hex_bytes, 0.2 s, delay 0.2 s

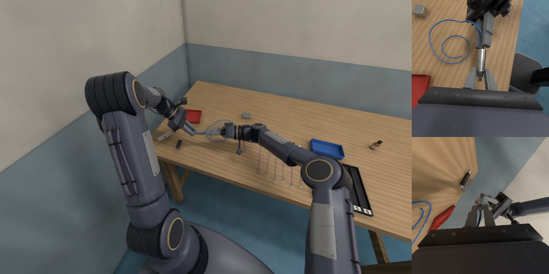R 10 529 515, -98 15 15, -21 -76 -62, 15. L -64 533 527, 63 77 -10, -15 0 -99, 19. Camera 643, 0 73 68, 100 0 0

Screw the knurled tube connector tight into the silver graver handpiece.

800800800800800800FFF800800800800800800FFF
